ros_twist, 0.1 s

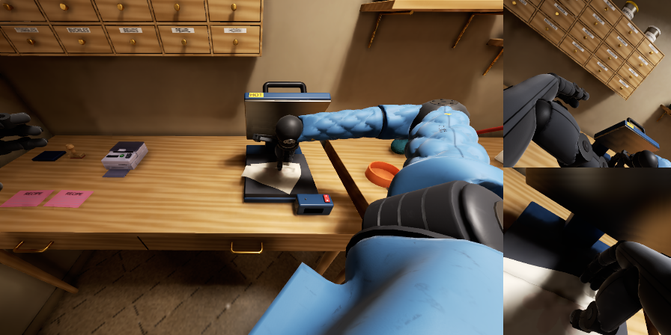R 451 -505 86, 0 -1 -100, 49 -87 1, 40, tips 17 19 123, 26 75 125, 6 75 124, -15 75 121. L 521 35 366, -34 -93 -15, -91 37 -18, 96, tips 17 13 122, 29 -106 124, 6 -107 125, -18 -107 121. Camera 161 -61 500, 54 -54 -65, -70 -71 0

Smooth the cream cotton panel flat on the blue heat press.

right_twist: {linear: {x: 0.046, y: 0.076, z: -0.010}, angular: {x: 0.00, y: 0.01, z: 0.61}}
right_gripper: {position: 0.040}
right_thumb: {thumb_x: 0.000, thumb_y: 0.000, thumb_z: 0.000}
right_index: {index_x: 0.000, index_y: 0.000, index_z: 0.000}
right_middle: {middle_x: 0.000, middle_y: 0.000, middle_z: 0.000}
right_ring: {ring_x: 0.000, ring_y: 0.000, ring_z: 0.000}
left_twist: {linear: {x: 0.000, y: 0.000, z: 0.000}, angular: {x: 0.00, y: 0.00, z: 0.00}}
left_gripper: {position: 0.096}
left_thumb: {thumb_x: 0.000, thumb_y: 0.000, thumb_z: 0.000}
left_index: {index_x: 0.000, index_y: 0.000, index_z: 0.000}
left_middle: {middle_x: 0.000, middle_y: 0.000, middle_z: 0.000}
left_ring: {ring_x: 0.000, ring_y: 0.000, ring_z: 0.000}
